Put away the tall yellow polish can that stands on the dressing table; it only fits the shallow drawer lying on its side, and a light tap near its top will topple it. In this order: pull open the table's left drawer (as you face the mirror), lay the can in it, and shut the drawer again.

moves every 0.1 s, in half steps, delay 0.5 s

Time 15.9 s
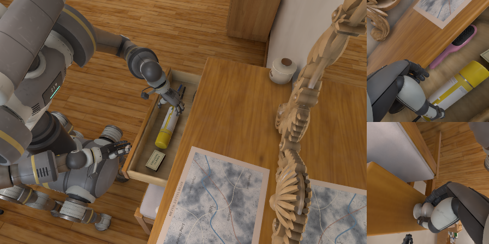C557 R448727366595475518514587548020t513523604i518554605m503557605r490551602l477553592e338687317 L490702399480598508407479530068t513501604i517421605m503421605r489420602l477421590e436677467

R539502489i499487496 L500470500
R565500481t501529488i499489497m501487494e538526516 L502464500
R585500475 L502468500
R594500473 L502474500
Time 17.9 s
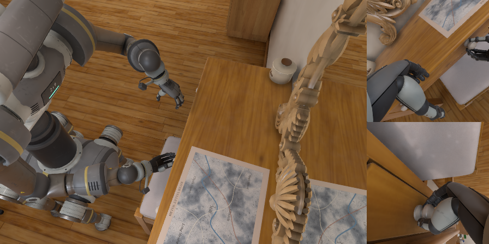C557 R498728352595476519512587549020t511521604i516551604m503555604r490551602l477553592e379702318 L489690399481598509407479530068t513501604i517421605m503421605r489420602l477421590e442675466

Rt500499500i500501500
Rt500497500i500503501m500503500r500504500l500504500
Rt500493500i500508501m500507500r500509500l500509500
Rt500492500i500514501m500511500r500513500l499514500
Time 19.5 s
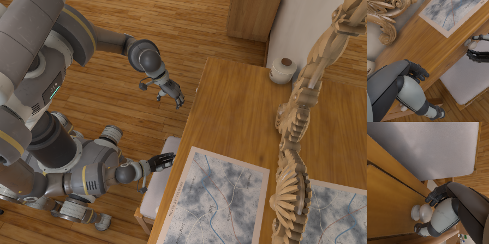C557 R495728352595475518513587548046t513510604i517569605m503569605r490569602l477571592e377702319 L489691399480598509407479530068t513501604i517421605m503421605r489420602l477421590e442675466

hold
hold
hold
hold
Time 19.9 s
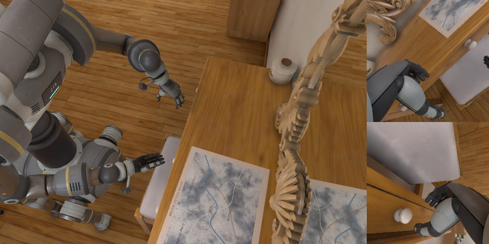C557 R479730353595475519513587548046t513510604i517569605m503569605r490569602l477571592e363699316 L489691399480598509407479530068t513501604i517421605m503421605r489420602l477421590e442675467

hold
hold
hold
hold
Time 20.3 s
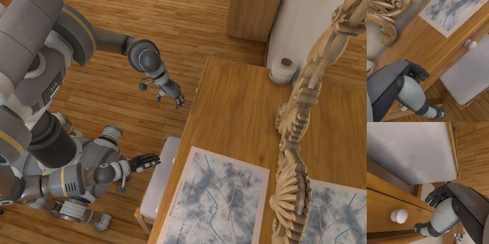C557 R477730353595475518513587548046t513510604i517569605m503569605r490569602l477571592e360698315 L489691399480598509407479530068t513501604i517421605m503421605r489420602l477421590e442675466

hold
hold
hold
hold
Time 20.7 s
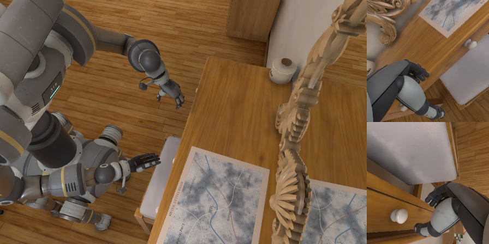C557 R477730353595475518513587548046t513510604i517569605m503569605r490569602l477571592e360698314 L489691399480598509407479530068t513501604i517421605m503421605r489420602l477421590e442675466

hold
hold
hold
hold
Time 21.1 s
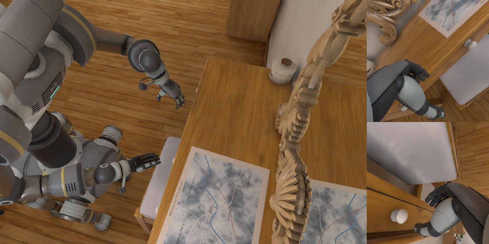C557 R477730353595475518513587548046t513510604i517569605m503569605r490569602l477571592e360698314 L489691399480598509407479530068t513501604i517421605m503421605r489420602l477421590e442675466

done
